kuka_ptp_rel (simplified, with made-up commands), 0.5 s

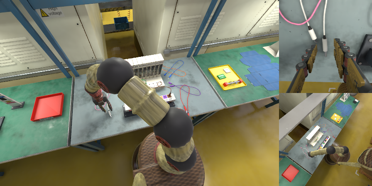R joints -39 25 36 83 0 45 -152, 459 343 67, -12 -9 -99, 18 -98 7, 39. Torso joints 246. Base. Camera 43 181 922, 50 -12 -86, -23 -97 0

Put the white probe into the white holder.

PTP_REL {A1 -0.10, A2 2.54, A3 1.21, A4 -0.92, A5 0.03, A6 -2.79, A7 0.06}
GRIP(21.4)
